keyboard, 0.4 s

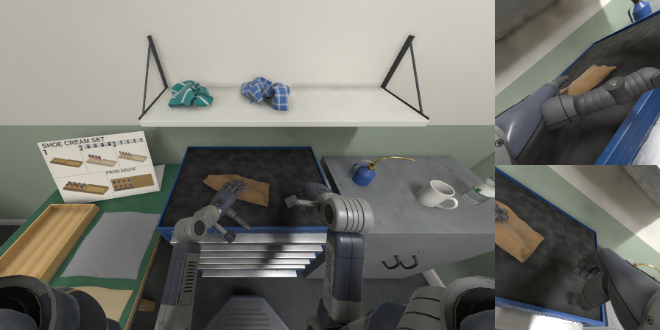R 195 497 295, -4 99 11, 18 -10 98, 38, tips 15 20 125, 21 73 125, 4 74 125, -12 74 121, -28 76 109. L -54 600 346, 21 92 33, -42 39 -82, 96, tips 122 -1 32, 26 -143 97, 4 -153 102, -18 -145 97, -40 -123 85. Base. Head 0 46. Camera 1549, 0 72 70, 100 0 0

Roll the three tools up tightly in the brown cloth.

L> f13
